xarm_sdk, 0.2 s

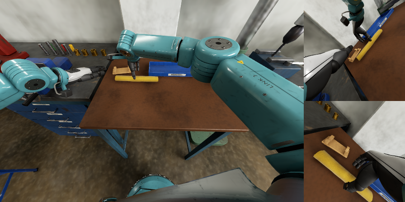R 683 -23 918, 0 -1 -100, 97 -24 0, 62, tips 15 8 124, 21 85 125, 4 85 125. L 588 177 935, 21 -13 -97, -82 52 -25, 29, tips 54 -105 74, 27 -143 97, 5 -153 102. Base. Camera 179 -16 1269, 62 -13 -78, -20 -98 0
right.set_servo_cartesian([683.0, -22.9, 918.1, -180.0, 0.3, 76.0])
right.set_gripper_position(552)
right.move_thumb(14.8, 7.9, 124.2)
right.move_index(21.1, 85.2, 125.3)
right.move_middle(4.3, 85.4, 125.4)
left.set_servo_cartesian([588.3, 177.2, 934.7, -165.6, 0.3, -122.1])
left.set_gripper_position(253)
left.move_thumb(53.6, -104.7, 74.2)
left.move_index(26.6, -143.3, 97.0)
left.move_middle(4.7, -153.1, 102.5)
base.move(0.0, 0.0, 0.0)

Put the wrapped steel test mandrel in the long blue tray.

right.set_servo_cartesian([683.0, -23.3, 918.4, -180.0, 0.3, 76.0])
right.set_gripper_position(551)
right.move_thumb(14.9, 8.4, 124.2)
right.move_index(21.0, 84.8, 125.2)
right.move_middle(4.4, 85.6, 125.4)
left.set_servo_cartesian([587.7, 177.0, 935.2, -165.7, 0.3, -122.1])
left.set_gripper_position(259)
left.move_thumb(55.3, -103.9, 74.3)
left.move_index(26.5, -142.9, 96.6)
left.move_middle(4.7, -153.3, 102.3)
base.move(0.1, 0.0, 0.0)
